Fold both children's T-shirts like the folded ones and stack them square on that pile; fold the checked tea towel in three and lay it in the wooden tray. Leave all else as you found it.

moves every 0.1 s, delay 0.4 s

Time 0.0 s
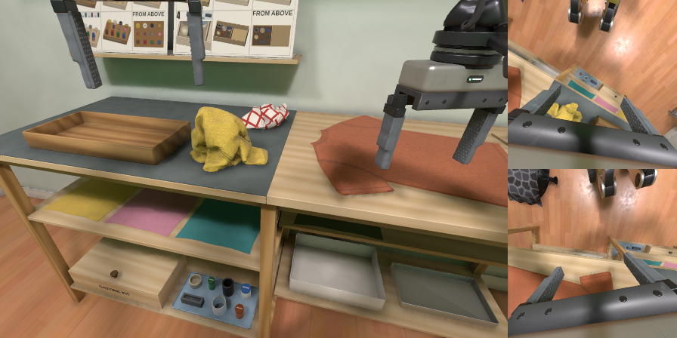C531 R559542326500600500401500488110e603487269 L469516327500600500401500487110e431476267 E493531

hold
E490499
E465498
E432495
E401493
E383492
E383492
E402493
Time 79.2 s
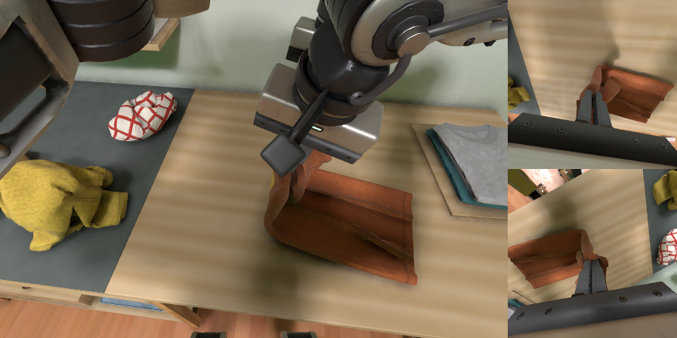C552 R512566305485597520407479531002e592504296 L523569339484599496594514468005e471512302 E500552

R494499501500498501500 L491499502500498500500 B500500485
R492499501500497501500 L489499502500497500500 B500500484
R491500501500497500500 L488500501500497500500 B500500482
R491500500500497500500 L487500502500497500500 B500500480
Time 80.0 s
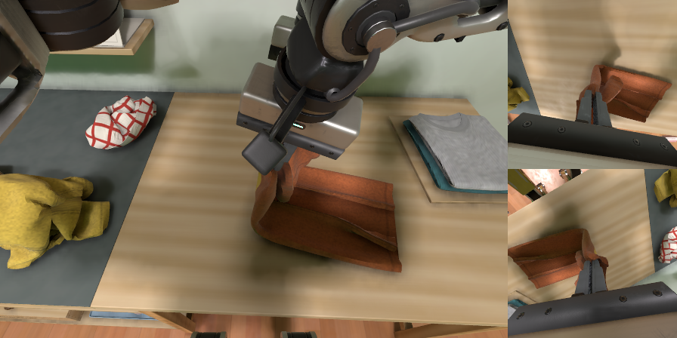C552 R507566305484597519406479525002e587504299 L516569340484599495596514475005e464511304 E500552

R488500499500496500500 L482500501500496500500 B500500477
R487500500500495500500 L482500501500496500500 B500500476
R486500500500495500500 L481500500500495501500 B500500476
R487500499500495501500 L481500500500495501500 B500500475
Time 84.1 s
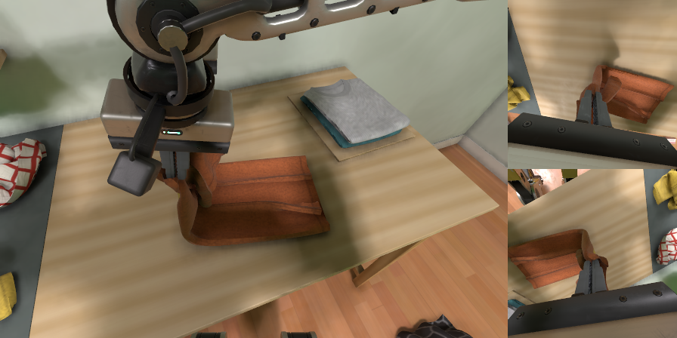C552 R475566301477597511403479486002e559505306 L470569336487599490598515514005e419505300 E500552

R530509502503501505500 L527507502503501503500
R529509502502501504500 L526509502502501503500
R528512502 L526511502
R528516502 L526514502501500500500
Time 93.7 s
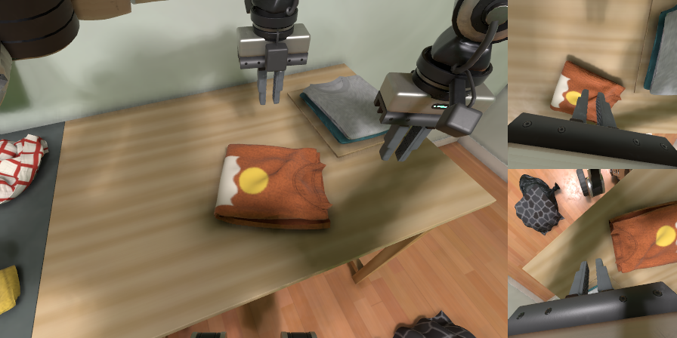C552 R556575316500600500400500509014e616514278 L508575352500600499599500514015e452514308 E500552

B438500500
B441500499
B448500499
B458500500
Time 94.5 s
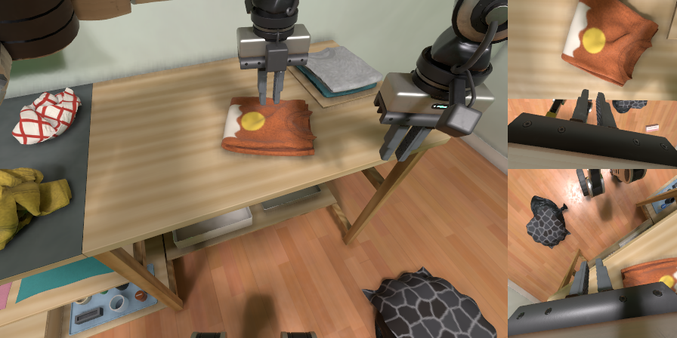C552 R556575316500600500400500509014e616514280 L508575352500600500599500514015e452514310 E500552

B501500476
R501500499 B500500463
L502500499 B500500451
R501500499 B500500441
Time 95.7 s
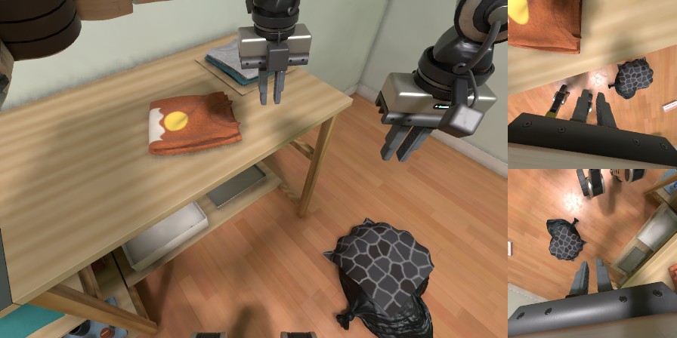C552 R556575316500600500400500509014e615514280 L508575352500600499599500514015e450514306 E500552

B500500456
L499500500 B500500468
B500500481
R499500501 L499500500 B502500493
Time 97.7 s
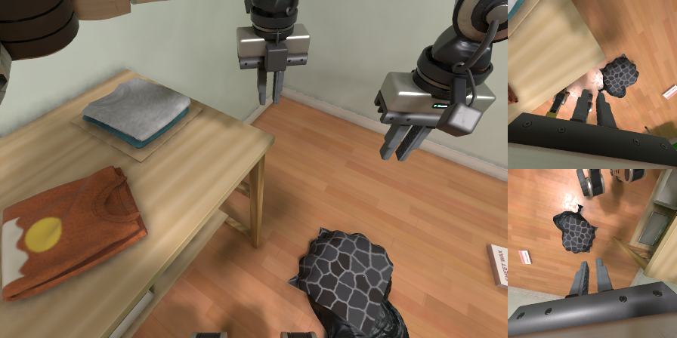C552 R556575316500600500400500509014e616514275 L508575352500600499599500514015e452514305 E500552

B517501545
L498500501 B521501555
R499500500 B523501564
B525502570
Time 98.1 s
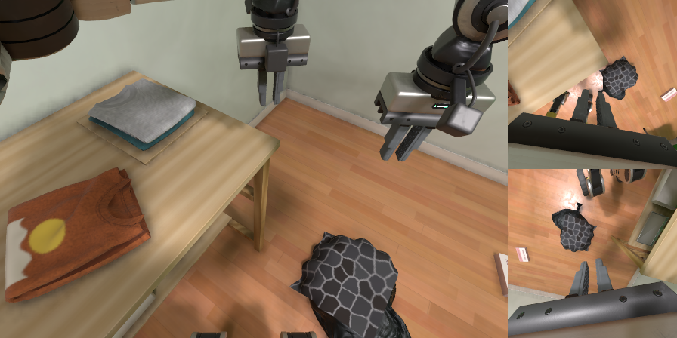C552 R556575316500600500400500509014e617515275 L508575352500600500599500514015e453514308 E500552

R499500500 B527502574
B528502576
L500501500500499500500 B527502575
R500500500 B525502570
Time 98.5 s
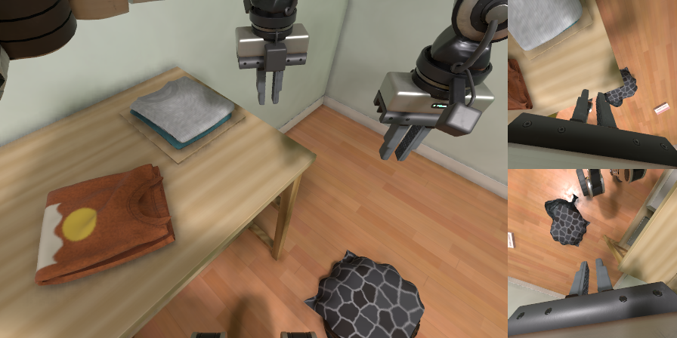C552 R556575316500600500400500509014e618514273 L507575352500600500599500514015e454514307 E500552

L499500500500500500500 B522501563
B519501555
L501499499 B516501545
B512500533
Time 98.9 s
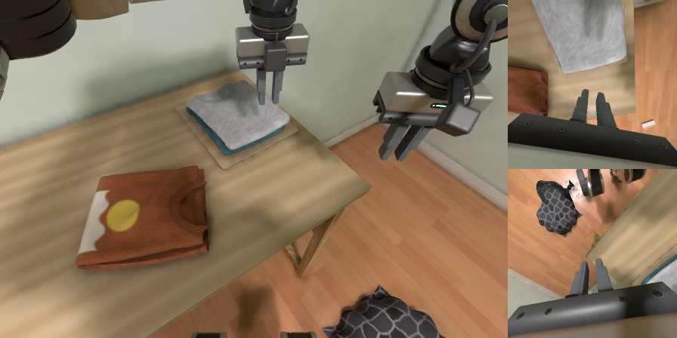C552 R556575316500600500400500509014e618514273 L507575352500600500599500515015e454514307 E500552

R501500499 B507500520
L502500499
hold
L501500500
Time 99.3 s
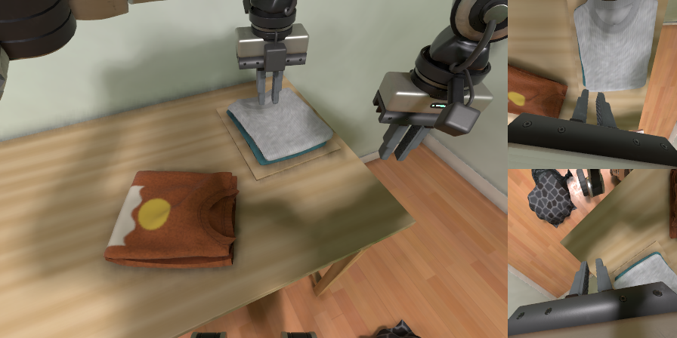C552 R556575316500600500400500509014e617514275 L508575352500600499599500515015e453514307 E500552

R501500500
hold
R500500500
hold
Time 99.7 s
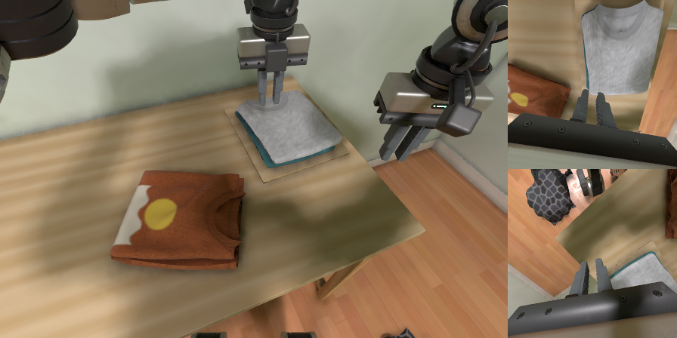C552 R556575316500600500400500509014e616514277 L508575352500600500599500515015e452514307 E500552

hold
R495500493500504500540 L498500499500500500540
R489500486500509500540 L495500499500501500500
R484500479500513500521 L492500498499502500500
R480500474500516500500 L490500498
R478500473500518500500 L490500498499501500500
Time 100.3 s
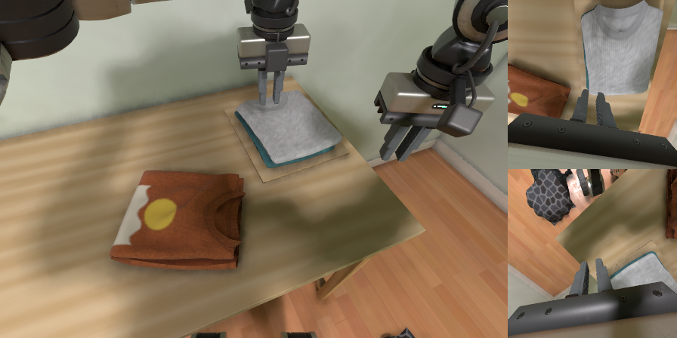C552 R556575316500600500400500509014e616515277 L508575352500600500599500515015e452514307 E500552

R478501474500518500500 L490501497499502500500
R479501475499518500500 L490501497499502500500
R479501475499518501500e488491511 L491501497499502500500
R479501476500518501500 L491501498499502500500
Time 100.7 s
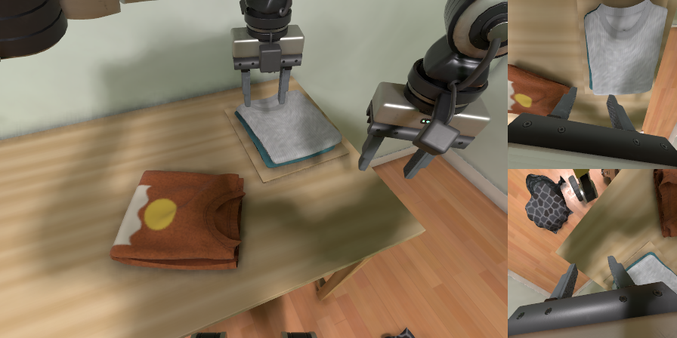C552 R550575308500600500404500526056e615514278 L505575352500600499599500513055e449514307 E500552

R480501478500518500500 L492501498499502500500
R480501480500519500500 L491501498499502500500
R481502481500519500500 L492501497499502500500
R481502481500518500500 L492501497499502500500
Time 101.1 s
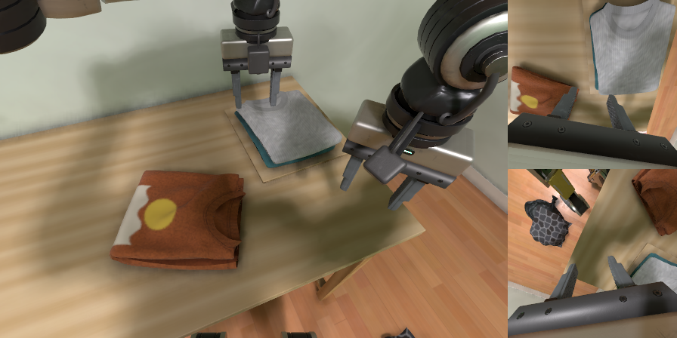C552 R540575297500600500414500551056e611511283 L501575350500600497599500510055e444514307 E500552

R482501483499518501500 L493501497
R483501484499518501500 L493502497499502500500
R485502485500518500500e478491511 L494502497499502500500
R486502487500518500500e478490509 L494502497499502500500
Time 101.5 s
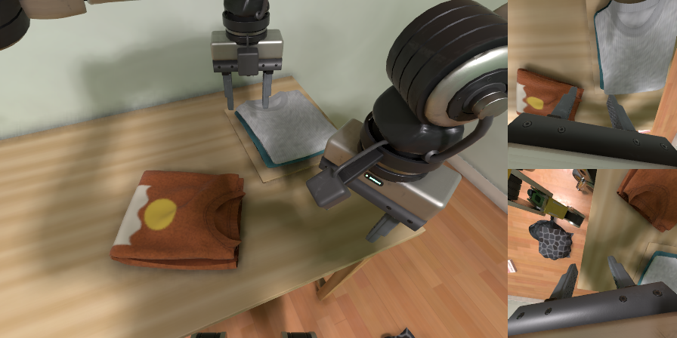C552 R532576288501600500431500572056e603507289 L497576349500600496600500507055e441514307 E500552

R487502488500518500500 L494501497499502500500
R489502490500518500500 L495501497
R490502491500518501500 L496502497499501500500
R490501493500518501500 L496502497499501500500
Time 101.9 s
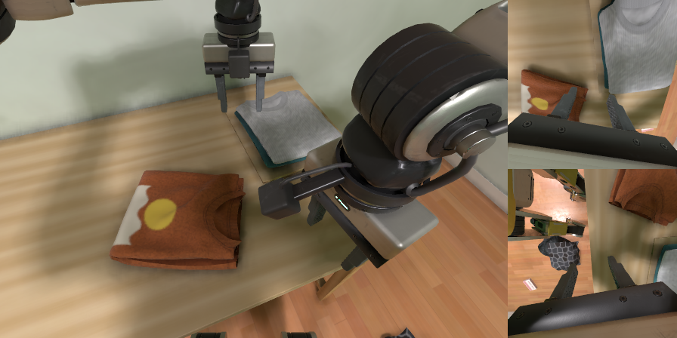C552 R525576281500600500452500588056e593504295 L494577348500600495600500504055e438514307 E500552

R490501495500518501500 L496502497499501500500
R490502497501518501500 L497502497499501500500
R490502498501518501500 L498502497499501500500
R489502500501518501500 L498502497
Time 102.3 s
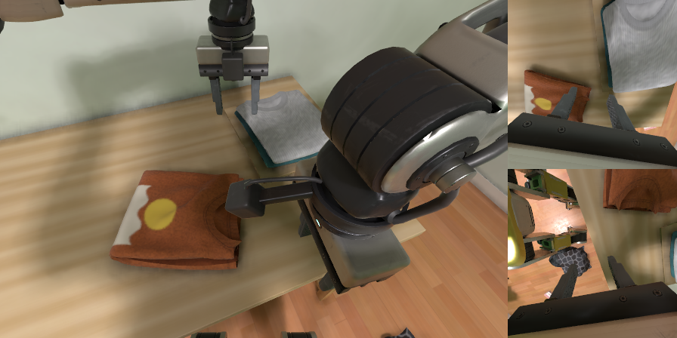C552 R520577276500600500477500597056e585502298 L492577347500600494600500502055e435514307 E500552

R488502502501518501500 L497502498499501500500
R487503503501518501500 L498502498
R487503504501518501500e483495502 L498502498
R487503506501518500500 L498502498499501500500
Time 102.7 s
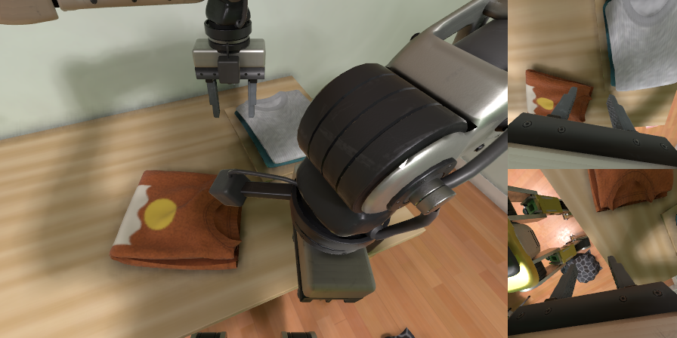C552 R515578274499600501504499600056e579500300 L491578346500600492600500501055e434514307 E500552

R486503507501518501500 L498502498
R485503507501518501500 L499502498
R486503507501517501500 L498502497500501500500
R486504508501517501500 L497503497499501500500
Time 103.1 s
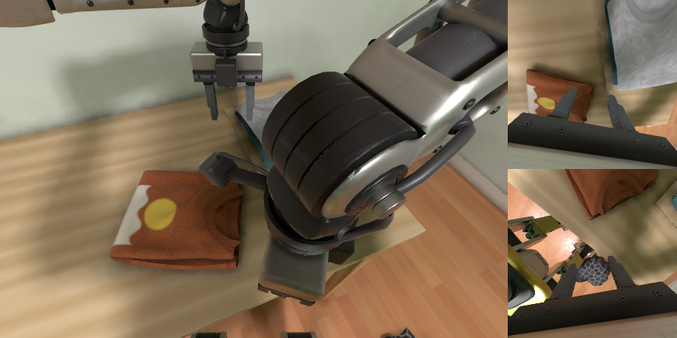C552 R510579275499600503531498595056e572499301 L490579345500600491600500500055e433515306 E500552

R486504509501518501500 L498504498
R486504509501518501500 L498504498
R486504508501518501500 L498504497499501500500
R486505508502518501500 L497504496
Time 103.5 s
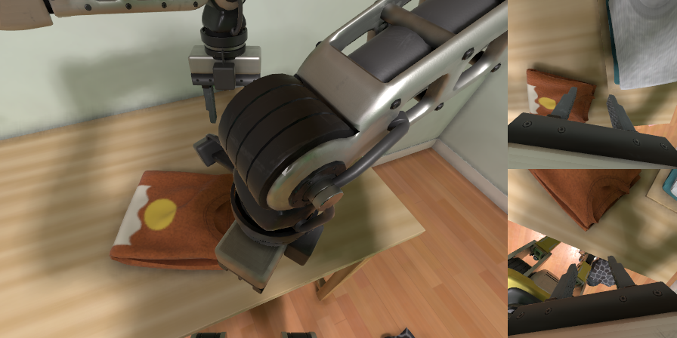C552 R504581278499600505555497584056e566499303 L489580344500600490600500498055e432515306 E500552

R486506508502517501500 L497504496
R487506507501517501500 L497505496
R487506507501518501500 L496506495499501500500
R486508507501518501500e484502500 L495508490
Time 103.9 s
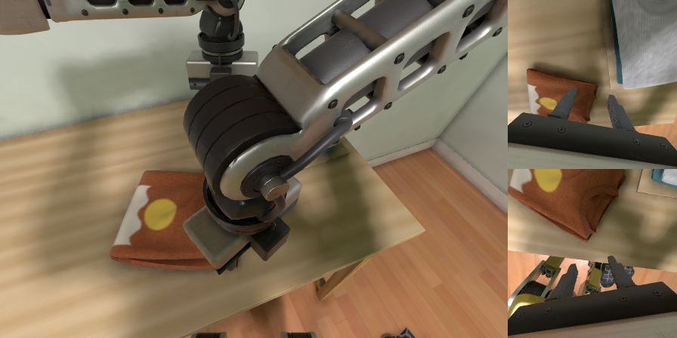C552 R498582282499600506575496566056e560500304 L488582342499599489600500497055e431516306 E500552

R485510507501517502500e483502499 L495511485
R485513508501517502500 L495514481
R486515508502518502500 L495517479
R488519507502518502500 L495521479
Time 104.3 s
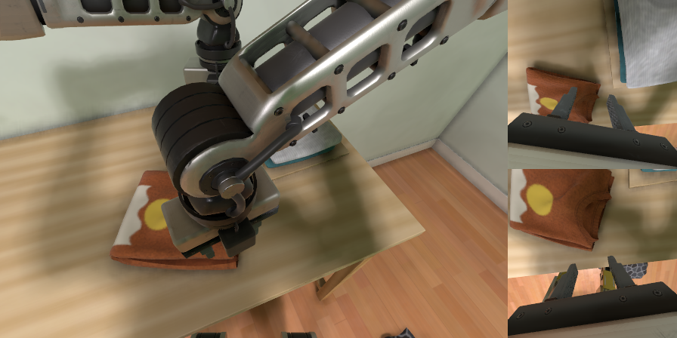C552 R492585285500600509590496543056e553501304 L486584341499599488600500496055e429517306 E500552

R490522506501517502500 L496524482
R494528504501513502500 L498530489
R497532502501509501500 L499534495
R499533500501505500500 L500534498
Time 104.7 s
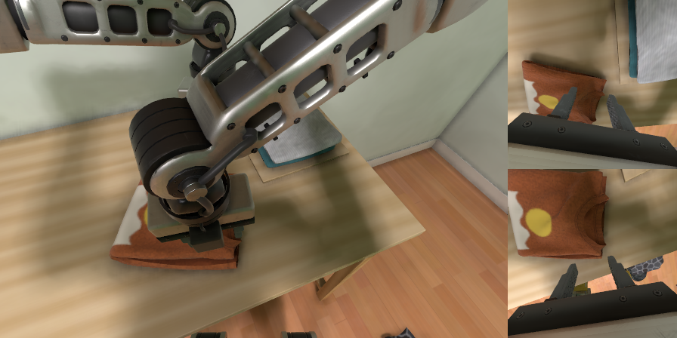C552 R485590289500599510598498518056e546503304 L484589333499599488600500496055e424518305 E500552

R500530500 L500530500
R501518500 L500518500
R500506500 L500506500
R500500500
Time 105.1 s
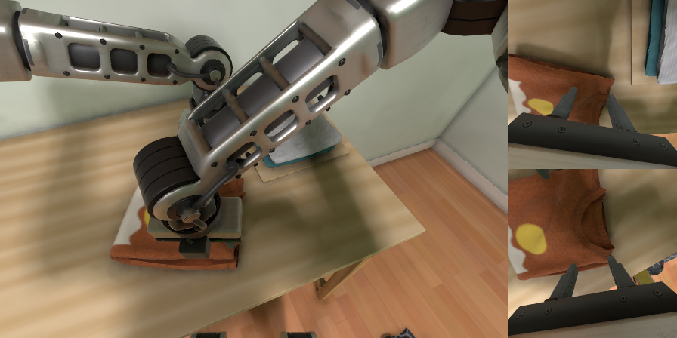C552 R483602290500599512600500498056e540510305 L483602328499599488600500496055e422524305 E500552

hold
hold
hold
R500503500 L499503500
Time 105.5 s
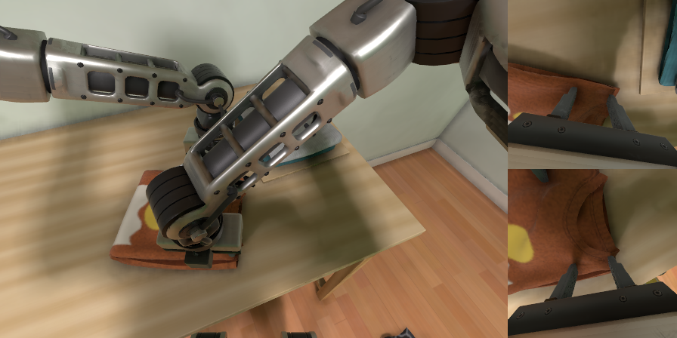C552 R482610290501599513600500496056e538515306 L483610327499599488600500496055e423529305 E500552

R499506499499500500500 L498506500
R499505499 L499506500
L500502501
hold
R500501500
hold
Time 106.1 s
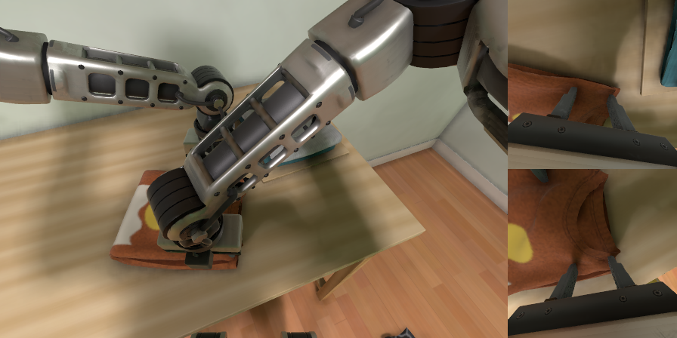C552 R482611290501599512600500496056e537516306 L483611327499599488600500496055e423529305 E500552

R500502500 L500501500
R500503500 L500502500
L500503499
R500502500
R500502501 L500502500
R500503501 L499503500
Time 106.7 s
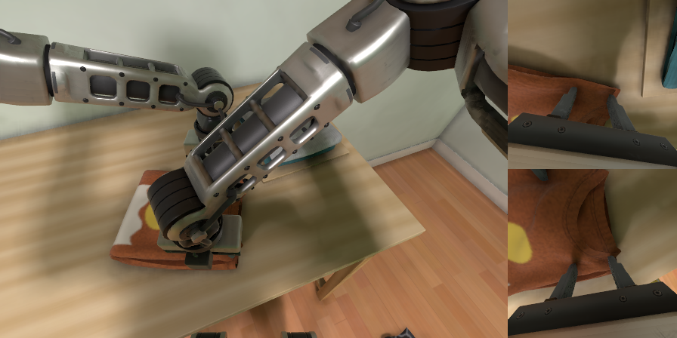C552 R482612290500599512600500496056e537516306 L483612328499599488600500496055e423530305 E500552

hold
hold
hold
hold
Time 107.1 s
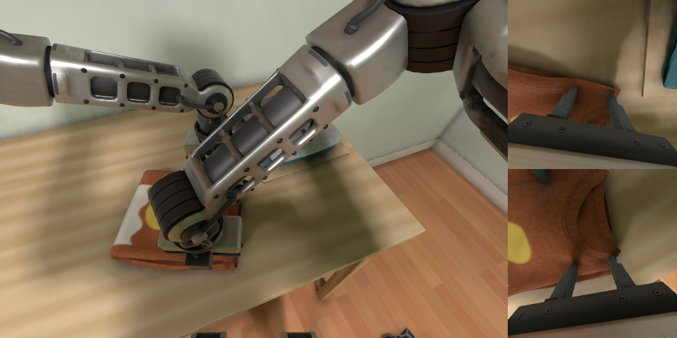C552 R482612290501599512600500496056e537517306 L483612328499599488600500496055e423530305 E500552

hold
R500502500500500500492 L500503500500500500492
hold
R500503501
R500503501500500500492 L500503499500500499492
hold
R501503500500500500492 L500503500500500500492
hold
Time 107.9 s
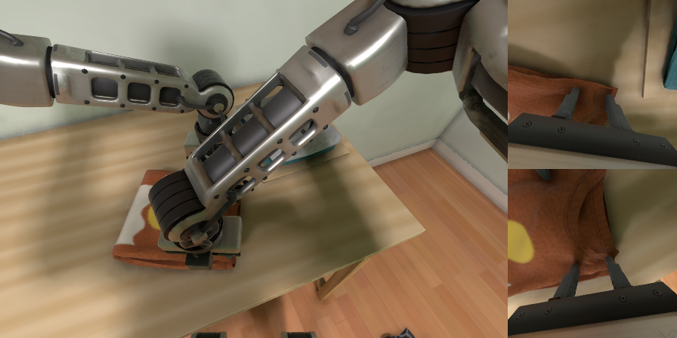C552 R482613290500599512600500496048e537517306 L483613328499599488600500496048e424530305 E500552

R501503501500500500492 L500503500499500500492
hold
R500503501500500500492 L500504499500500500492
hold
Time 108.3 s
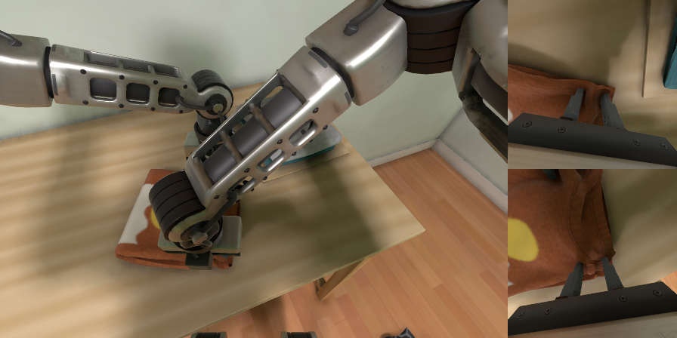C552 R482613290500599512600500496034e537517306 L483613328499599489600500496033e423530305 E500552

R501503500500500500492 L499503500500500500492
hold
R500503501499501500494 L499504500499500499494
hold
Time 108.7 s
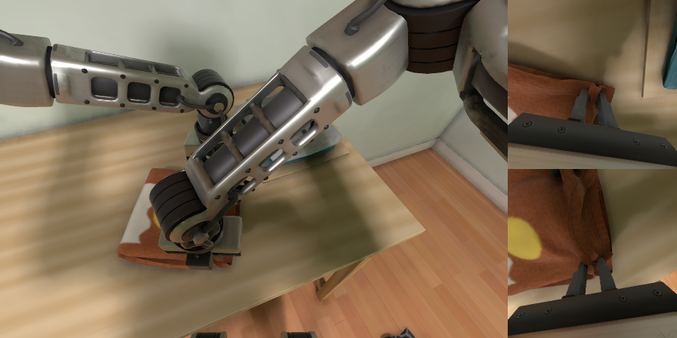C552 R482613291500599512600501497021e537517306 L483613328499599488600500496019e423530306 E500552

R501504500500500499496
R501503500
R501503500499500500497 L499503500500500500496
R501503500499500500500
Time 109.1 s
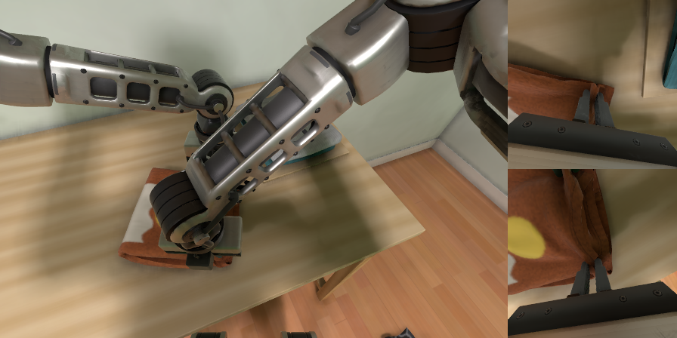C552 R482613291500599512600501496011e537517306 L483612328500599488600500496011e423530305 E500552

R501503500
hold
R501504500500500500497 L500504500
hold
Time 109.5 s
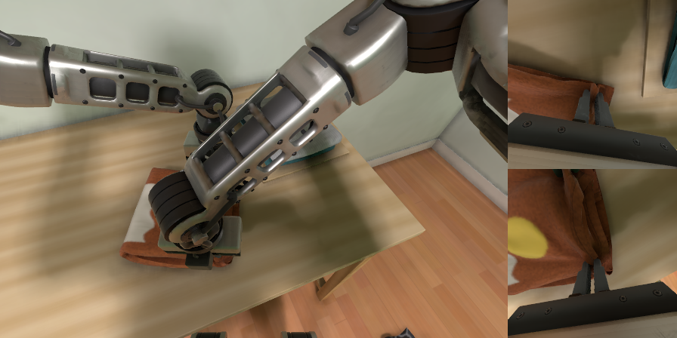C552 R482613291500599512600500496007e537517306 L483612328500599488600500496010e423530305 E500552

hold
hold
hold
hold
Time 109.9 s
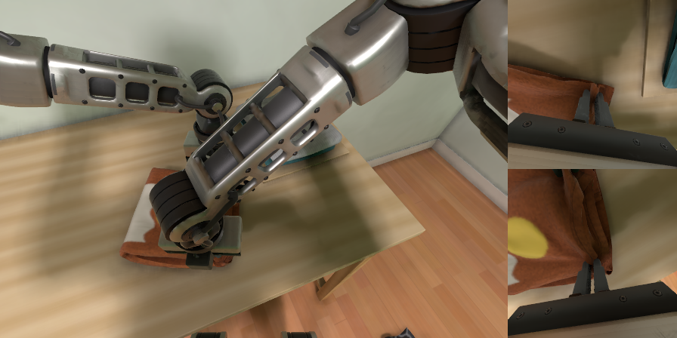C552 R482613291500599512600501497007e537517306 L483612328500599488600500496010e423530305 E500552

hold
R500496500499501499500 L498496500
R499488500 L497489500
R498484500 L496484500
R497482500 L497482500500500501500
R497482500 L497482500
R498483500 L497483500
